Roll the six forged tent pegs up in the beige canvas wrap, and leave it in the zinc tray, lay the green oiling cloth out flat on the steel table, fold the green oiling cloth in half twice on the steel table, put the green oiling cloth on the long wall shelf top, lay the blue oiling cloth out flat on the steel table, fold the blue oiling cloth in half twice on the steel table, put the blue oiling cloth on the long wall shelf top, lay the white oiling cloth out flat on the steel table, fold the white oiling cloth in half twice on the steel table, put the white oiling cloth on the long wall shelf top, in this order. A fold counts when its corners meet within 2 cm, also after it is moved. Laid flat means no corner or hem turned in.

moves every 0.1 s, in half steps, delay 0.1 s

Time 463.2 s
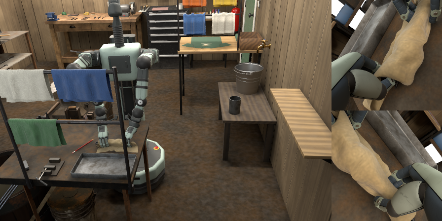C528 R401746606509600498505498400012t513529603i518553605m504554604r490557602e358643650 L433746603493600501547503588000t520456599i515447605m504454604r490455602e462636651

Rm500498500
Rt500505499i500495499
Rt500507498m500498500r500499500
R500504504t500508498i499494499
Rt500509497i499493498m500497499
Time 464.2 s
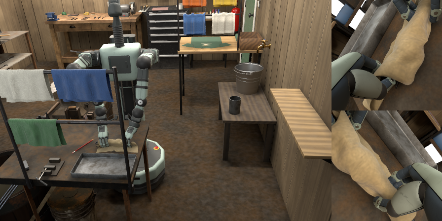C528 R401746606509600498505498400012t513528604i517552606m504553605r490556602e358643650 L433746603493600501547503588000t521456599i517447605m505454604r490456602e462636651

Rt500505499
hold
hold
Rt500507498i500495498r500498499 L498502504
R498502505t500508498
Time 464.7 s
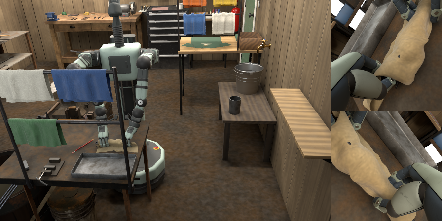C528 R401746606509600498505498400013t513527604i518552606m504553605r490556602e358643650 L433746603493600501547503588000t521456599i517447605m505454604r490456602e462636651

R498498505t501509497i500494498m500498499 L499498503
R499494503r500499500 L499494503
R499490503t500505499i500496499m500498500 L499488503t497479486i500524490
R499486503 L499484503t496485491i500520492m499506497
R501482502t500506499i500495499 L499484503t495492496i501515495m499504498
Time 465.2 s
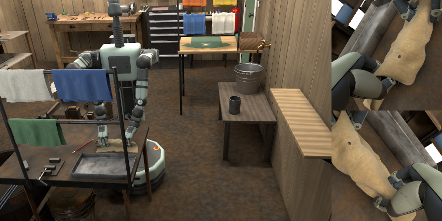C528 R401745606509600499505499400012t513528604i518552605m503553605r490555602e357642651 L433745603493600501547502588000t521456599i516447605m505454604r490456602e462634651

R501482502t500508498i499495499m500497499 L499484503t494494498i501514496m499503499
R501482502t500509497i499494498m500497499 L499484503t494494498m500503499
R500482500t500510497i499493498m500496499 L501484502
R500482500t501511497i500493498r500498500 L501484502t494493497m501504498r500501500
R499482503m500497499 L500484500
